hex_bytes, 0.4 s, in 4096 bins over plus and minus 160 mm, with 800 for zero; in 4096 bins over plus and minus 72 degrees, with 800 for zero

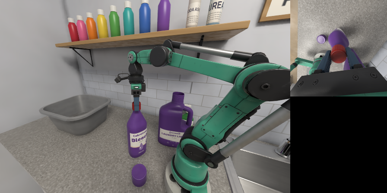R -34 171 353, -1 100 0, -9 -1 100, 35. Camera 427, 0 35 94, 100 0 0

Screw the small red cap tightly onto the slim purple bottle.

49F625805801800787AD3
